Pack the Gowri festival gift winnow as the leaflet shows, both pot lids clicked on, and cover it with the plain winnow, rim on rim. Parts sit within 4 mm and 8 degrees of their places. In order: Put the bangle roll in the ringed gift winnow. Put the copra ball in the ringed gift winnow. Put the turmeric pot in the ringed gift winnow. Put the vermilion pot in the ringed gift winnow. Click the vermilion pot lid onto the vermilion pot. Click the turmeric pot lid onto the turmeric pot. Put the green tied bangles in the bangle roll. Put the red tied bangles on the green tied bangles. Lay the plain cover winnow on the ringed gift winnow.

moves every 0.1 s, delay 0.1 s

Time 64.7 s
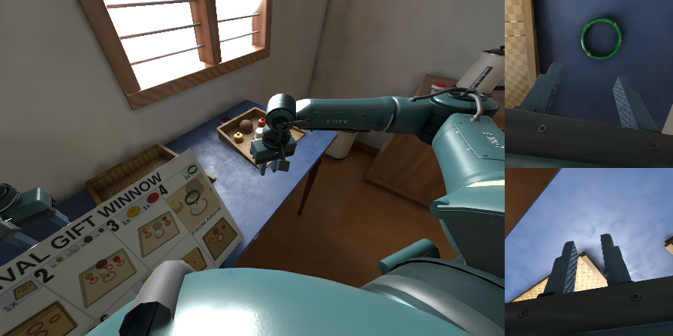C545 R513605349494598516407500463028e589544324 L382612296500600500420500439064e370535226

L501528487
L500509495
hold
hold
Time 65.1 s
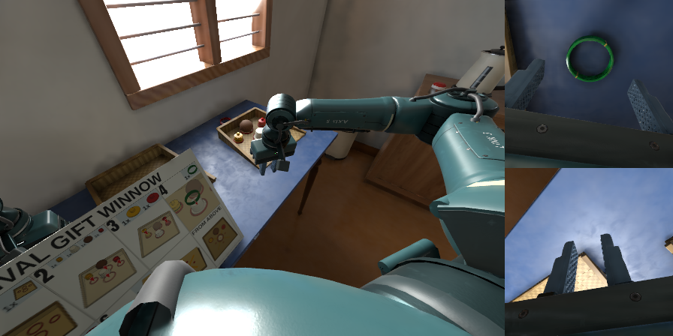C545 R513605349494598516407500463028e589544324 L382622292499600500420500439095e369539223

L500515500500500499487e500500505
L499529500e502506510
L499530500500500500500
L500523500500500500478
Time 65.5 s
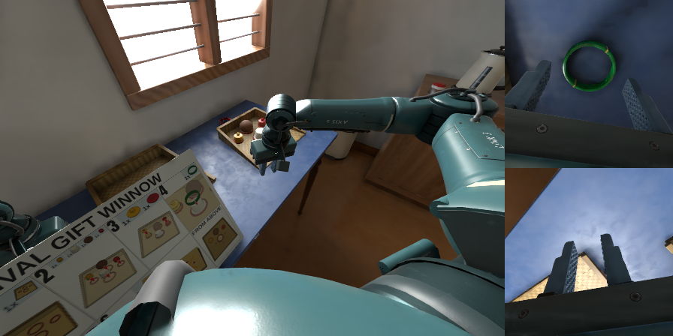C545 R513606349494598516407500463028e589544324 L382630291500600500420500440082e369541225

L500513499
L500505500
L499501500
hold
L500501500500500500496
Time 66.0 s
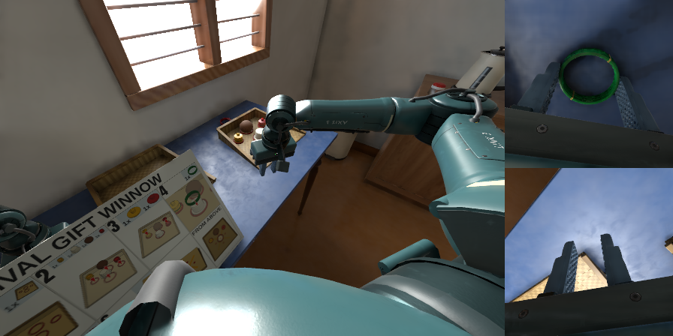C545 R513606349494598516407500463028e589544324 L382635291500600500420500440063e370543227

L500501500
hold
L500499500
L500490501
L501479503
L504467508500501501500
L507460514500502500500
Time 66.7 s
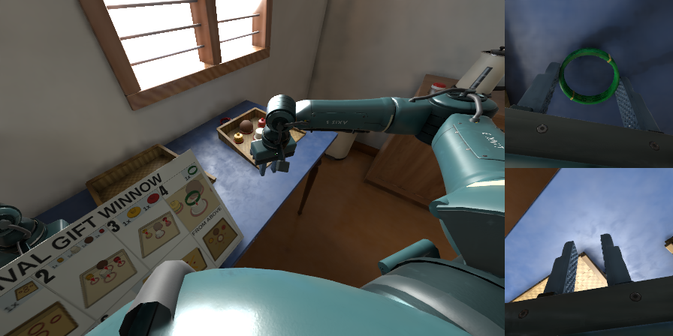C545 R513606349494598516407500463028e589544324 L382631292500600500420500440063e370542226

L510459522500502500500
L513463526500503500500
L515466531500503500500e507484526
L515469534500503500500
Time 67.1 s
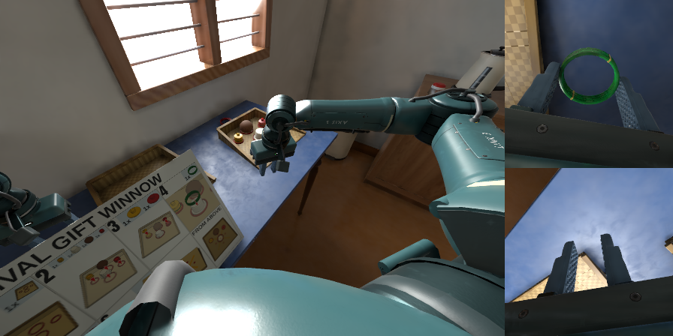C545 R513606349494598516407500463028e589544324 L386614300500600501418500442063e370537230

L516471535500503500500
L516474536500503500500
L517478537500503500500
L516483536
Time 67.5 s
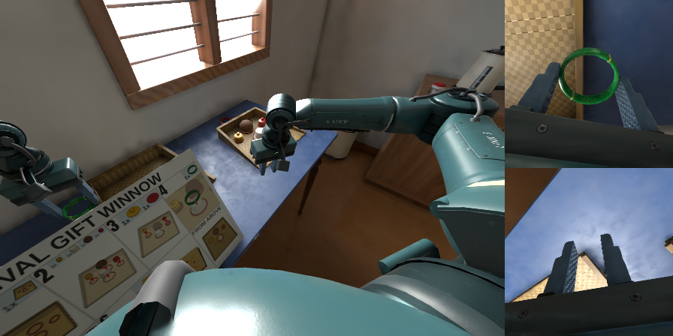C545 R513605349494598516407500463028e589544324 L392601315500600500416500446063e375531244

L510490523500501500500
L504497508
hold
hold
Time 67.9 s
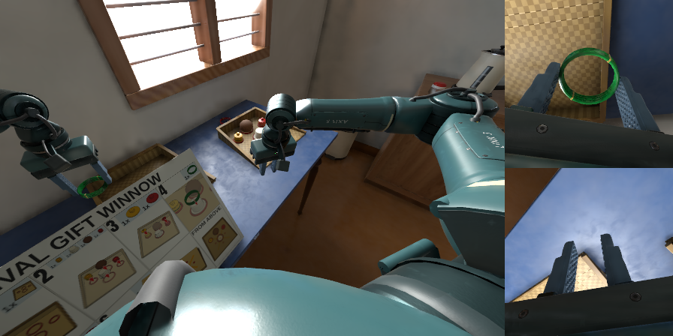C545 R513605349494598516407500463028e589544324 L397596325500600500415500447063e380529253

hold
B501499501
B502496502
B502494503
B503491504
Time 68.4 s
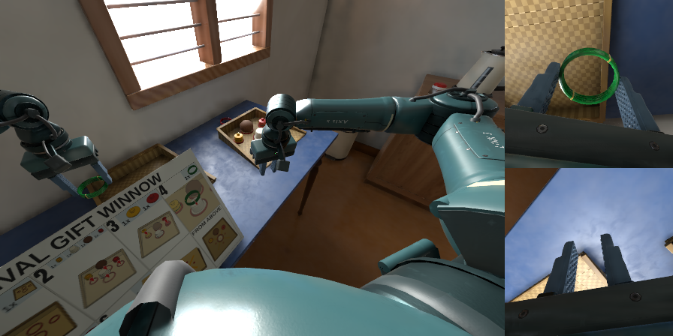C545 R513605349494598516407500463028e589544324 L397597325500600500415500447063e380529253

L500499500 B505489506
B506486508
B507484509
B508482510
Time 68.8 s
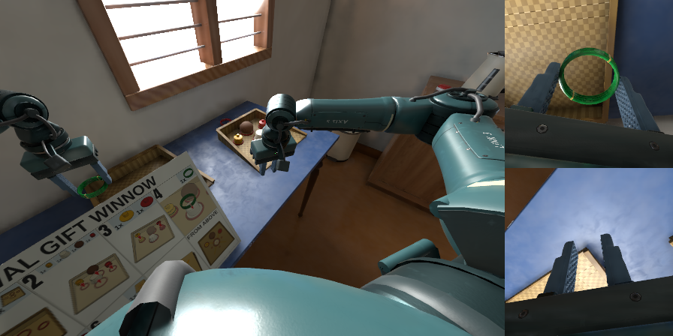C545 R513605349494598516407500463028e589544324 L397596325500600500415500447063e380529253

B509480511
B510477512
B511475513
B512473514
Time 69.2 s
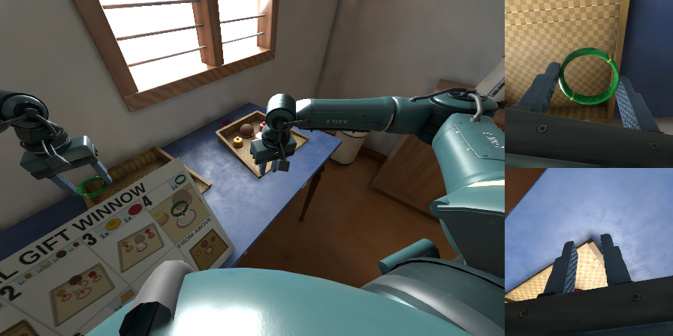C545 R513605349494598516407500463028e589544324 L397596325500600500415500447063e380529253

B512472515
B513470516
B514468518
B515466518
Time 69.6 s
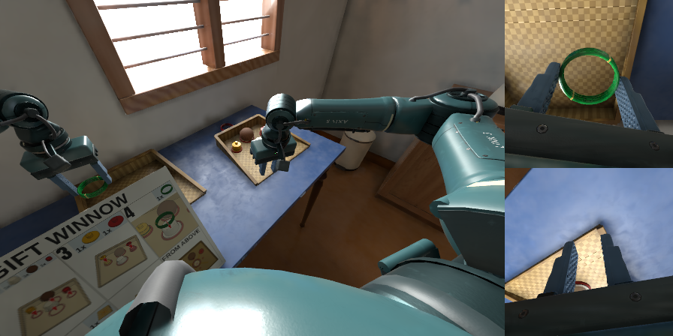C545 R513605349494598516407500463028e589544324 L397596325500600500415500447063e380529253

B515465519
B516464519
B517463520
B517462521
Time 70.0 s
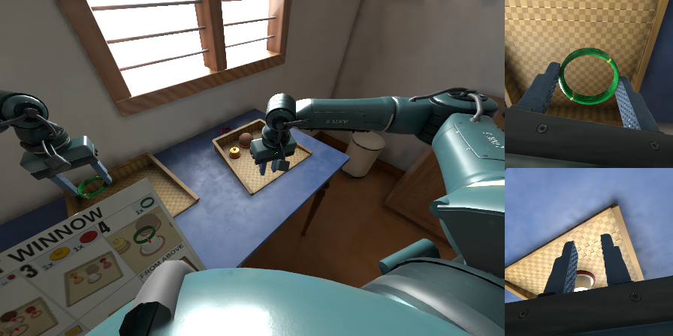C545 R513605349494598516407500463028e589544324 L397596325500600500415500447063e380529253

B517462521
B518461521
B518460522
B518459522
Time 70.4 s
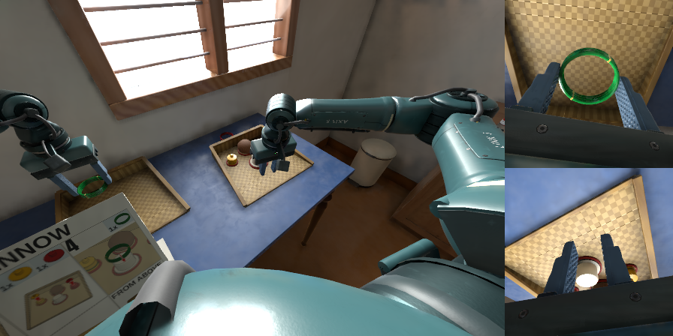C545 R513605349494598516407500463028e589544324 L397596325500600500415500447063e380529253

B518459522
B518460522
B518460522
B518460522
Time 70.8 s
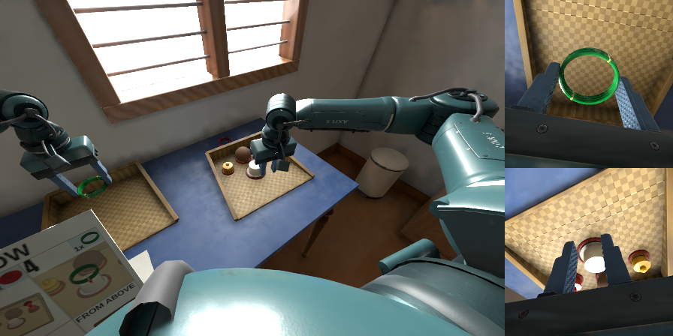C545 R513605349494598516407500463028e589544324 L397596325500600500415500447063e380529253

B518460522
B517461521
B517462520
B517463520
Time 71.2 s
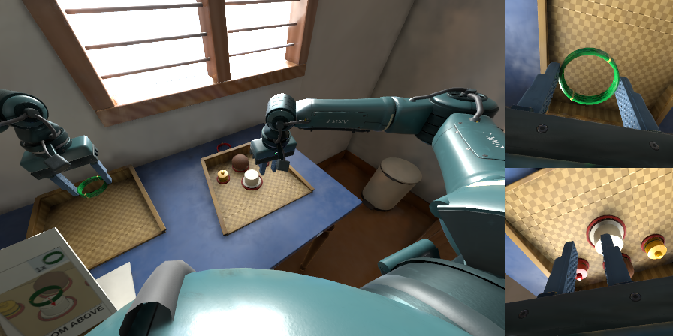C545 R513605349494598516407500463028e589544324 L397596325500600500415500447063e380529253

B516463520
B515464519
B515466518
B515468518
